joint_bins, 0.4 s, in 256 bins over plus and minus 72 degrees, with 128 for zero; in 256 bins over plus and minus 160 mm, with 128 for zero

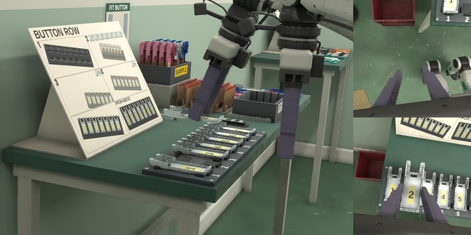R joints 113 -7 -96 71 -86 89 -92, 506 86 121, 34 -7 -94, -19 -98 1, 44. L joints 140 70 -116 126 -65 98 -126, 328 297 122, 0 0 -100, 0 -100 0, 51. Torso joints 220. Base. Camera 345 1271 379, 17 -96 -22, -98 -19 6

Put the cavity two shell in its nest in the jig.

119 128 121 134 121 119 135 77 128 128 128 128 128 128 128 103 128 128 128 128
